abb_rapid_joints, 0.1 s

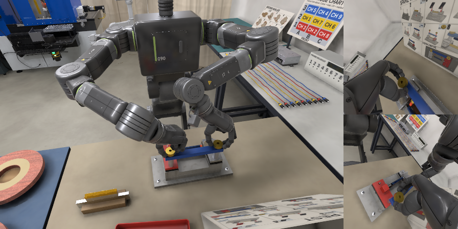R joints 85 25 -85 66 121 -83 -79, 499 -77 162, -1 0 -100, -46 89 0, 29, tips 17 24 124, 24 69 125, 5 68 125, -10 42 56, -22 42 51. L joints 99 10 -105 83 78 -108 143, 498 85 161, 0 0 -100, -28 -96 0, 29, tips 16 -24 124, 24 -68 125, 6 -68 125, -10 -43 56, -22 -42 51. Torso joints 376. Base. Camera 895 -127 638, -77 11 -63, 17 98 -3
T_ROB_R: MoveAbsJ [85.4,24.8,-84.8,65.5,121.0,-83.3,-78.7], vmax, fine, tool0;
T_ROB_R: g_MoveTo 29.0;
T_ROB_R: Set_thumb [16.8,24.3,124.3];
T_ROB_R: Set_index [23.7,68.7,124.9];
T_ROB_R: Set_middle [5.4,67.9,124.9];
T_ROB_R: Set_ring [-9.8,42.5,56.0];
T_ROB_R: Set_little [-22.0,41.7,51.1];
T_ROB_L: MoveAbsJ [98.5,10.1,-105.4,82.7,78.5,-107.7,143.3], vmax, fine, tool0;
T_ROB_L: g_MoveTo 29.3;
T_ROB_L: Set_thumb [15.9,-23.9,124.4];
T_ROB_L: Set_index [24.4,-68.0,125.0];
T_ROB_L: Set_middle [6.1,-68.4,124.8];
T_ROB_L: Set_ring [-10.0,-43.1,55.7];
T_ROB_L: Set_little [-21.8,-41.8,50.6];
Set_torso [376.2];
Set_base [0.0,0.0,0.0];

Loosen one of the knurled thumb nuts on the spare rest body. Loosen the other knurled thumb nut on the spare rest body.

T_ROB_R: MoveAbsJ [85.3,28.7,-85.1,72.1,118.8,-75.7,-67.2], vmax, fine, tool0;
T_ROB_R: g_MoveTo 33.3;
T_ROB_R: Set_thumb [16.7,22.3,124.3];
T_ROB_R: Set_index [23.6,71.0,125.0];
T_ROB_R: Set_middle [5.4,70.1,124.9];
T_ROB_R: Set_ring [-9.9,42.6,55.8];
T_ROB_R: Set_little [-21.7,41.7,51.1];
T_ROB_L: MoveAbsJ [99.7,12.6,-106.3,88.6,74.4,-103.5,136.0], vmax, fine, tool0;
T_ROB_L: g_MoveTo 34.3;
T_ROB_L: Set_thumb [15.9,-20.9,124.4];
T_ROB_L: Set_index [24.4,-71.4,125.0];
T_ROB_L: Set_middle [6.1,-71.5,124.9];
T_ROB_L: Set_ring [-9.9,-42.7,55.8];
T_ROB_L: Set_little [-21.4,-41.6,50.9];
